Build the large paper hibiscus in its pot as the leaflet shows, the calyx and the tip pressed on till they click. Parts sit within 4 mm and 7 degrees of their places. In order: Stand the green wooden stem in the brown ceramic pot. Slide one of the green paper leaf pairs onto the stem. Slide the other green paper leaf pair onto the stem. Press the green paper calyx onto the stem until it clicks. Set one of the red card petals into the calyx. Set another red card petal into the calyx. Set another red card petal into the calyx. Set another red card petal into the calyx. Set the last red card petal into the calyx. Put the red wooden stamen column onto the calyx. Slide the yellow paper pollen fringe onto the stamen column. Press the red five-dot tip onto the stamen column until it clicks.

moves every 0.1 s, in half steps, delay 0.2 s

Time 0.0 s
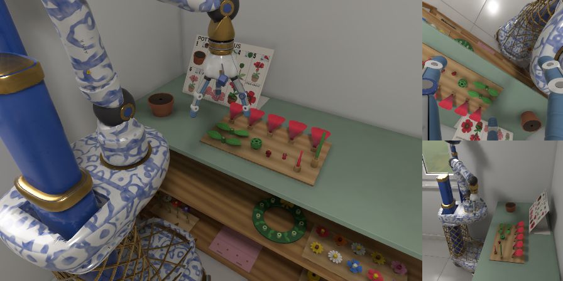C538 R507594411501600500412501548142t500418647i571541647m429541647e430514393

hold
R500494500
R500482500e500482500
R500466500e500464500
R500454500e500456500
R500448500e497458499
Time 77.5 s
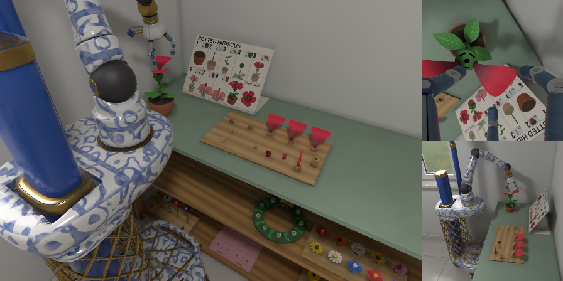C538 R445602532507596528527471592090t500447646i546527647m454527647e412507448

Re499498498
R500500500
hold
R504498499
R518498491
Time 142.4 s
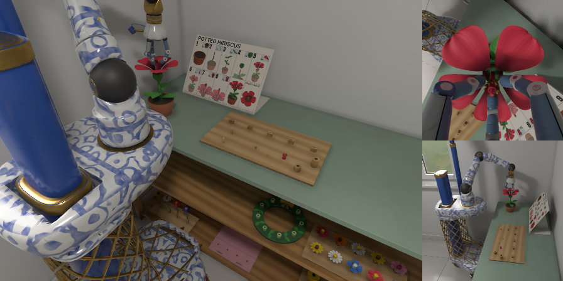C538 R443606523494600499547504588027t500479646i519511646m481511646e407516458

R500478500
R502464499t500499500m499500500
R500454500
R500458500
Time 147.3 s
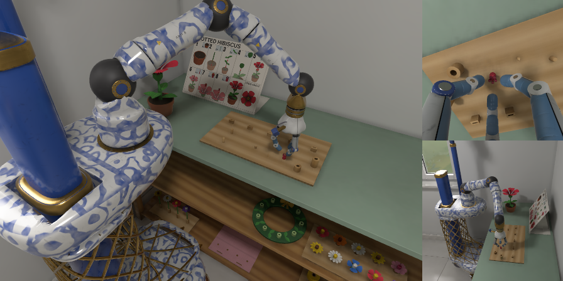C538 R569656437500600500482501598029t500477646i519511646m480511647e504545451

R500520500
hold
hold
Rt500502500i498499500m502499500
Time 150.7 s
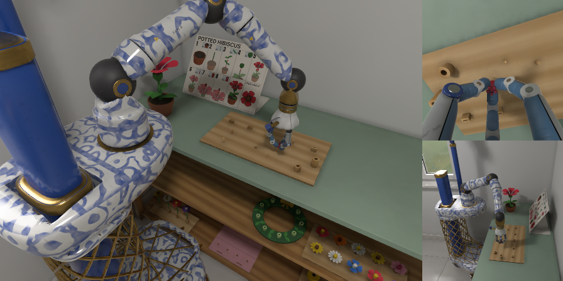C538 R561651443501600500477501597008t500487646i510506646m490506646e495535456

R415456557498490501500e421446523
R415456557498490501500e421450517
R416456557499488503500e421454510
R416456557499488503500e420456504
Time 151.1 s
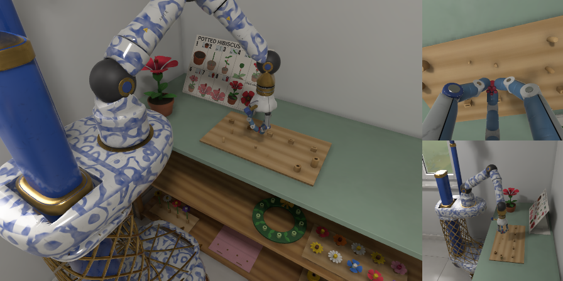C538 R542641456503600499470501595008t500487646i510506646m490506646e478523460

R416456557499490503500e419460500
R415454559499490503500e419462496
R415456559498488501500e422466491
R415456557500488500500e424468485
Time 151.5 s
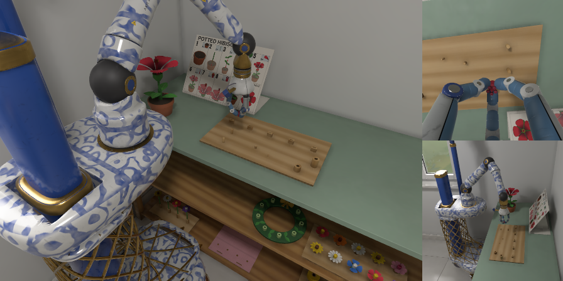C538 R526632466502600499463502593008t500487646i510506646m490506646e464515460

R416456557501490502500e429472481
R416456557499490503500
R416458557498488501500
R416458557498488501500
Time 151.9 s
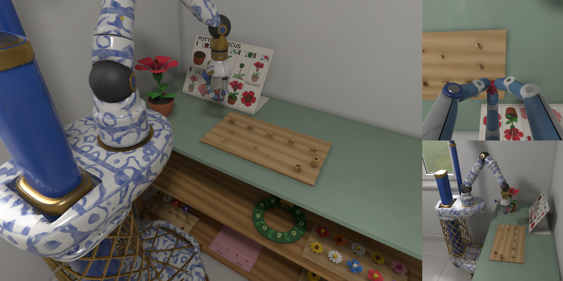C538 R505621481503600499454502589008t500487646i510506646m490506646e443506456

R416456557498490501500e449488476
R417456558499490503500e453490477
R417456558501488502500e460492479
R418458556500488500500
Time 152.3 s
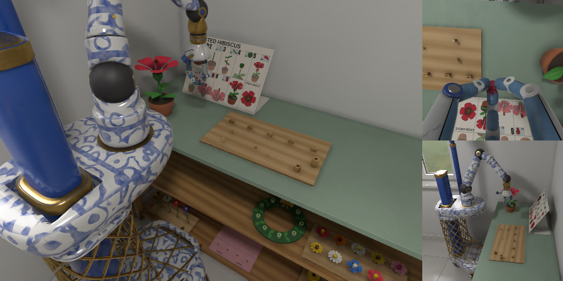C538 R486611494503600498447503585008t500487646i510506646m490506646e431503450

R416458557498490501500
R417458558499490503500
R415460559501488502500e470506498
R416462557500488500500e466510506
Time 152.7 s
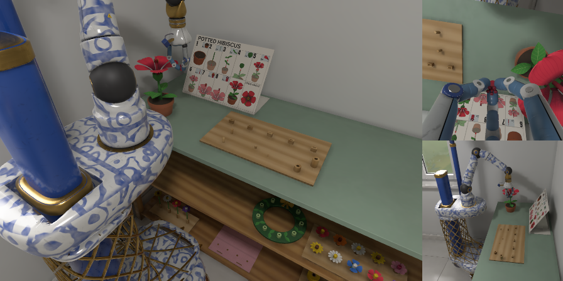C538 R467602506504600498440504580008t500487646i510506646m490506646e424502447

R421468553498490501500e472512510
R433472548501490502500e479514512
R451482535501492502500
R466488523
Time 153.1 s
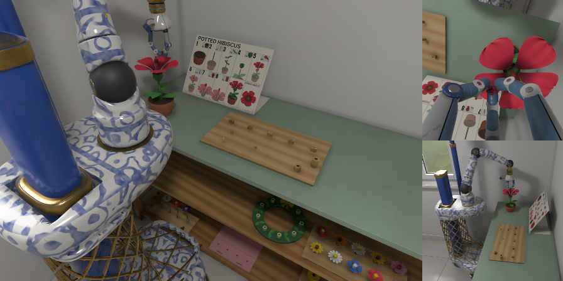C538 R449594519504600498433504574008t500487646i510506646m490506646e418505448

R483496513t500509496m510495495
R495498504
hold
hold
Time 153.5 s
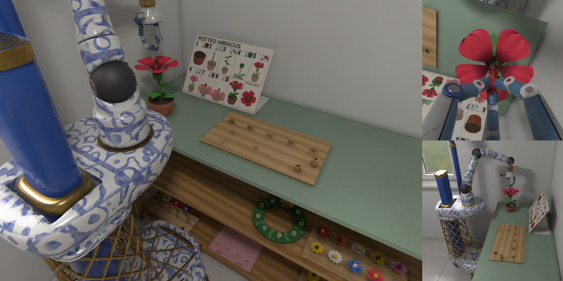C538 R442592523504600498431504573008t500487646i510506646m490506646e416506450

R502518499501498502500
R503532497503498501500
R503528497
R501520497
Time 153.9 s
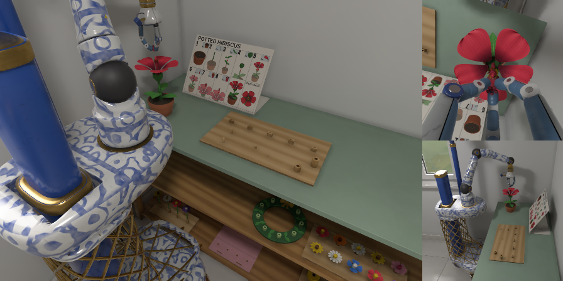C538 R442593523503600498431503572008t500488646i510506646m490506646e416507450

R501518502
R501516502
R500508500
hold
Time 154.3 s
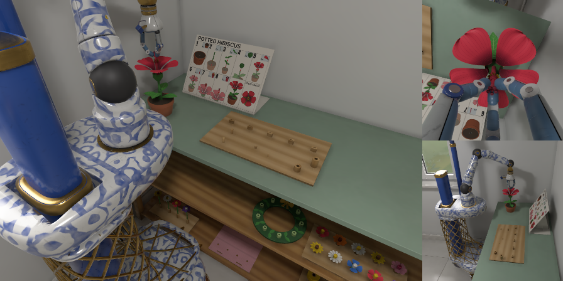C538 R443599523503600499431503572008t500488646i510506646m490506646e416508452

R500500500
hold
hold
hold
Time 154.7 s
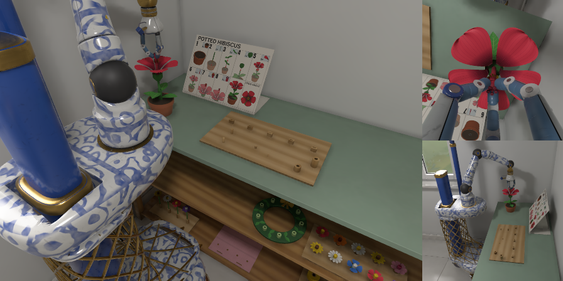C538 R443600523503600499431503572008t500488646i510506646m490506646e416508452

Rt500506497i494496497m506495496
Rt500501499i499499499m502499499
Rt500499500i501500500m499500500
Rt500499500i501501500m499501500
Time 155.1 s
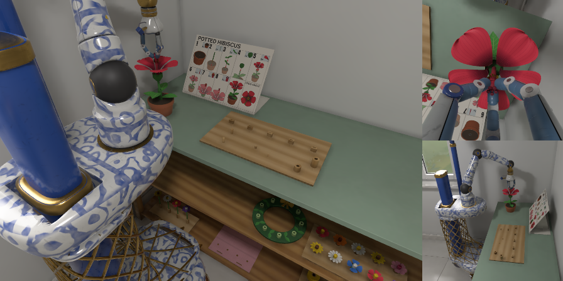C538 R443600523503600499431503572008t500488646i511506646m490506646e416508452

Rt500498500i501501500m498501500
Rt500497500i502501500m498501500
Rt500493500i506503500m493504500
Ri506503500
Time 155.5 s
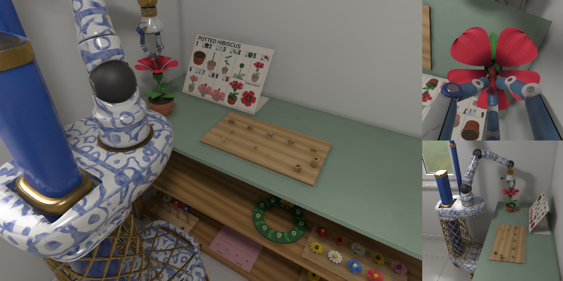C538 R443600523503600499431503572013t500485646i512507646m488508646e416508452

hold
hold
R500498500m499500500
R500492500
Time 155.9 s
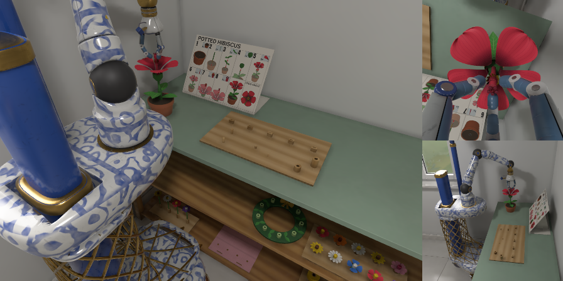C538 R443600523503600499431503572026t500479646i518510646m482511647e416508452

R500484500
R500476500
R500472500
R500476500
